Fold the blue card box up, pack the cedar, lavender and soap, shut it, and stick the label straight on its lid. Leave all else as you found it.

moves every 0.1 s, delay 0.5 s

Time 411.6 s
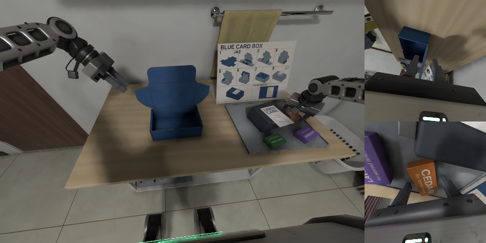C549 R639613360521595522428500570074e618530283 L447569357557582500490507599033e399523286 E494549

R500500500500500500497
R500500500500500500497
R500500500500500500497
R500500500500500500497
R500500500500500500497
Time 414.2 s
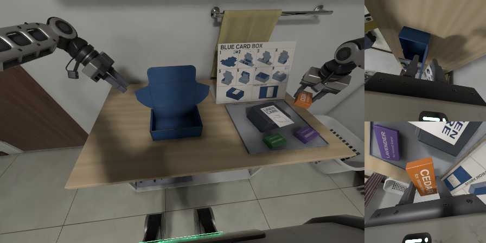C549 R627582359517595526417500556049e624522273 L447569357557582500490507599033e399523286 E494549

R425506491499483501500
R426505491500483501500
R427506491500482501500
R427505492500482500500e471492533
R427506492500483500500
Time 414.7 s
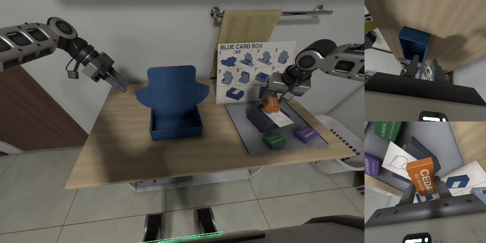C549 R592585354510595529405501531049e623521275 L447570357557582500490507599033e399523286 E494549

R426505493500486501500
R427505494499491501500e454498535
R427504496500495500500e446498534
R426504497e441499530
R426505498e437504525
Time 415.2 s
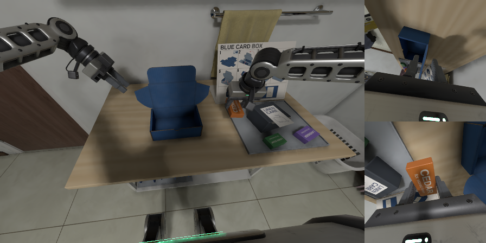C549 R549588349499595531400501496049e608517294 L447570357557582500490507599033e399523286 E494549

R427504498e434506519
R431504498e437508512
R437503499500500501500e441509506
R457503499e461505501
R482501500e483502500
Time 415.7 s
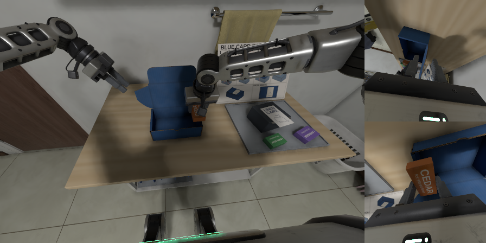C549 R509590347497595531401501487049e578517311 L447570357557582500490507599033e399523286 E494549

hold
R501499501
hold
R501516501
R502540502
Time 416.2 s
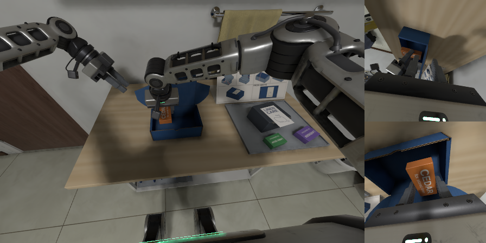C549 R483592346496595530401500487049e554520314 L447569357557582500490507599033e400523286 E494549

R502553502
R501548501e493525499
R500531500
R500513500500500500511
hold
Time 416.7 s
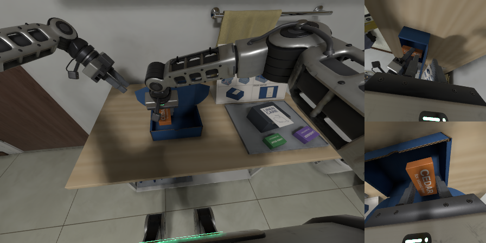C549 R483600347496595530401500487049e552525315 L447570357557582500490507599033e399523286 E494549

hold
hold
hold
R500481500
R500452500500500500524
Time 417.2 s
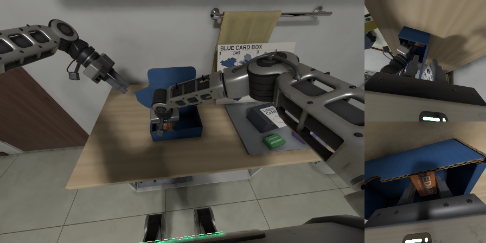C549 R483615347496595530401500487060e550534314 L447571357557582500490507599033e399523286 E494549

R510439501e518465501
R526446501498500500500e530467499
R545465501496500499500e545476496
R561484501495500499500e557486492
R571497501495501499500e563495487
R573500501494501499500e562499482
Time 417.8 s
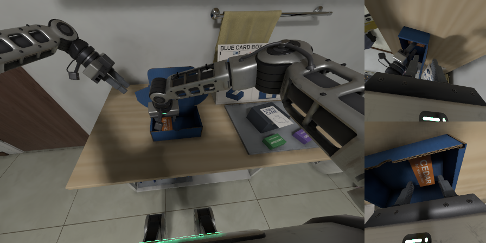C549 R485599347496595531401500487084e554524315 L447570357557582500490507599033e399523286 E494549

R573499501494500499500e557500478
R573500500494500499500e553500474
R573500497496506499500
R572500494498516499500
R571500492499523499500
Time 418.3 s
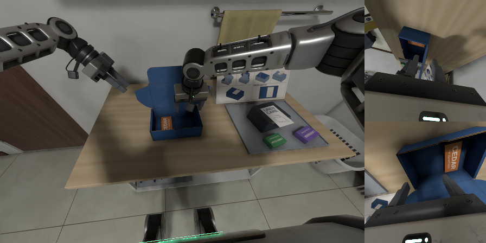C549 R516589347497597523401500487084e583517309 L447570357558582500490507599033e399523286 E494549

R571500492499525500500
R571500491500525500500e534505460
R571500490500524499500e530505459
R571500490500524499500e525508461
R571500490500524499500e520508463
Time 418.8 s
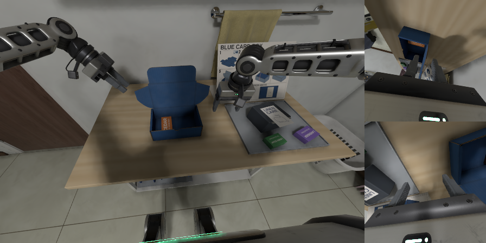C549 R551588346500598517400500502084e605518297 L447570357558582500490507599033e399523286 E494549

R571500490500524499500
R571500491500524500500
R571500490499525500500
R571501490499525500500
R567500491500523499500
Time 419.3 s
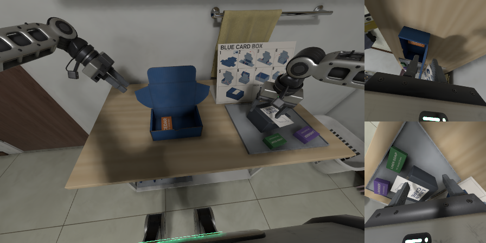C549 R593588340508598515413500550084e625522271 L447570357558582500490507599033e399523286 E494549

R562500492500521499500
R544500494500515499500
R520500497500507499500
hold
hold
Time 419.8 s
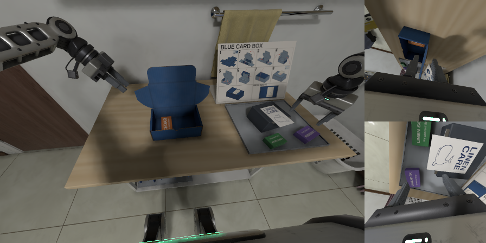C549 R630588335514599509443500582084e630527259 L447569357557582500490507599033e399523286 E494549

hold
hold
R499528497
R499555494500501500500
R500562494
